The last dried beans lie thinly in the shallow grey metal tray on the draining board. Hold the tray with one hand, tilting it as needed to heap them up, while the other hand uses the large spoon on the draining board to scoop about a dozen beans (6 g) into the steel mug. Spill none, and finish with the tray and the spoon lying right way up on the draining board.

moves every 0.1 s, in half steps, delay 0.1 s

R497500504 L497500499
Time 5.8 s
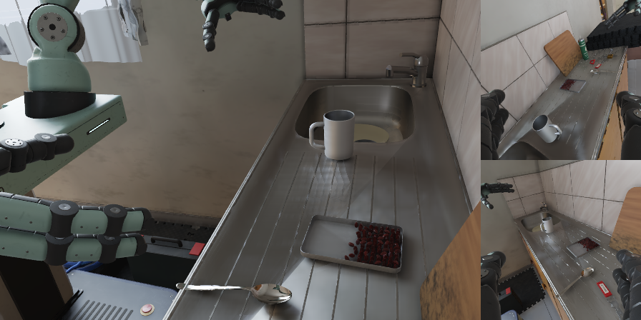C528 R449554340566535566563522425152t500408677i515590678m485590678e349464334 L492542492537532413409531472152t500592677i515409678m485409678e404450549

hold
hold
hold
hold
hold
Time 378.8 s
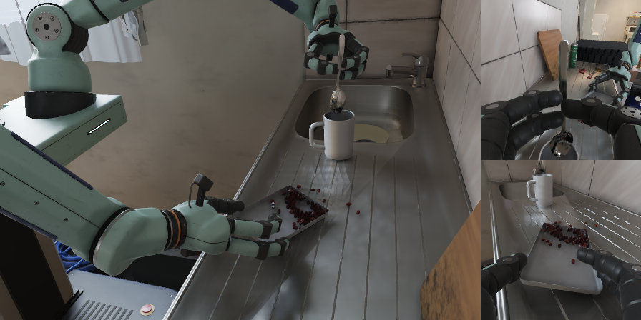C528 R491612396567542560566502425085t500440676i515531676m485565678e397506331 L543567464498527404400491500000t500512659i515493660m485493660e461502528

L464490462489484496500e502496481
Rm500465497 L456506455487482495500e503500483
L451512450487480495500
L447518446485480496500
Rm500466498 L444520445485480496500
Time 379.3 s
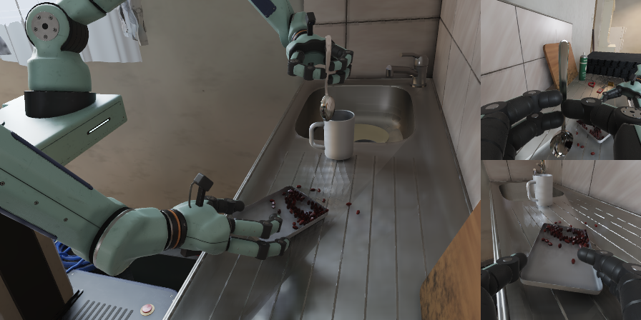C528 R491612396567542560566502425086t500440676i515532677m485565677e397506331 L532566450517514402402494482000t500512659i515493660m485493660e455488529

L445522447488482497500
L445520447489484496500
L448520448489488496500
L450520447489490496500
L450522449490490498500
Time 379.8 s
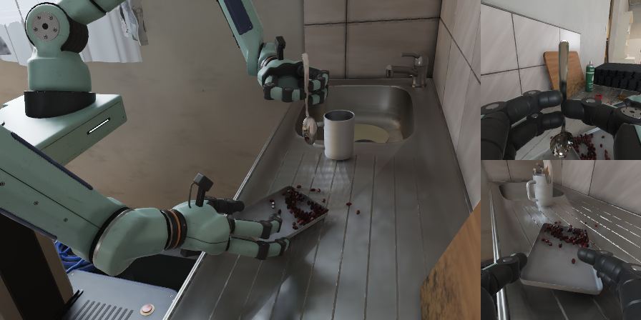C528 R491612396567542560566503425086t500440676i515532677m485565678e397506331 L520571437530504405405495470000t500512659i515493660m485493660e455489528

R496500502 L450522449490492498500e529546459
R496498502503500501500 L450520449492492497500
R496498502504500503500 L450520449492492497500
R496498502504502505500 L450522449492492497500
R496498502504502505500 L452522452492492497500
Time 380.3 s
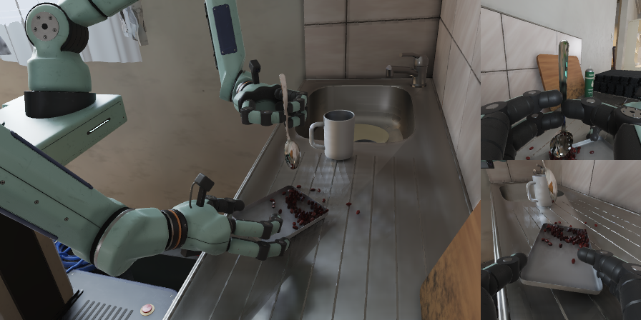C528 R491612396567543561566505425086t500440676i515532677m485565678e397506331 L507576422538495408408494462000t500512659i515493660m485493660e461497522

L459524462492494497500
R496500502503500501500 L468526471492494497500
L476528483
R495500504 L483530493497498499500
L489528501497500499500
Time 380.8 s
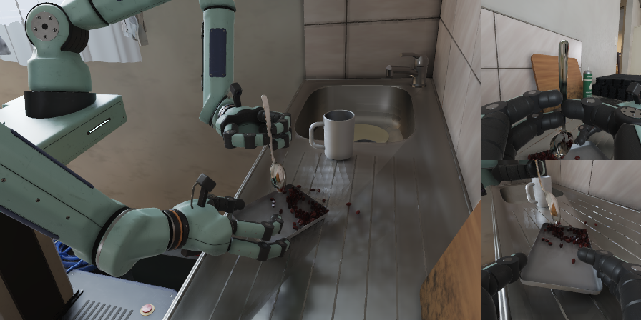C528 R491612396566543562565508425086t500440676i515532677m485565678e397506331 L501582415542490410409494458000t500512659i515493660m485493660e464507518

L491524504
L493516504499500498500
L495510503
hold
hold
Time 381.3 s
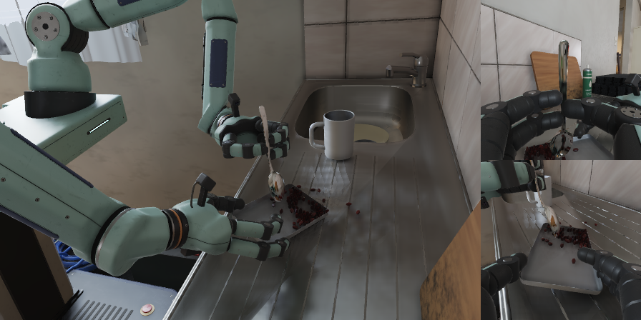C528 R491611396566543562565508425086t500440676i515532677m485565678e397506331 L500586415542488410409494458000t500512659i515493660m485493660e466513519

hold
hold
hold
L496502502
L495502503
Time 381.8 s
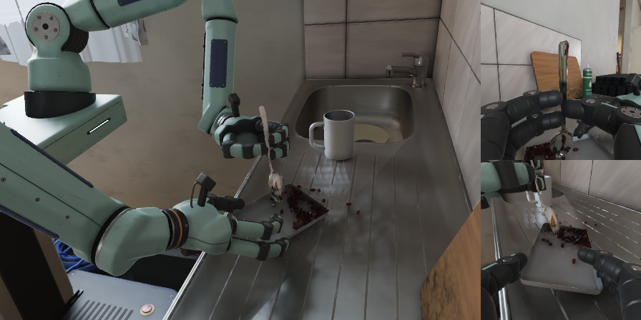C528 R491611396566543562565508425086t500440676i515532677m485565678e397506331 L500586415542488410409494458000t500512659i515493660m485493660e466513519

hold
hold
hold
hold
hold
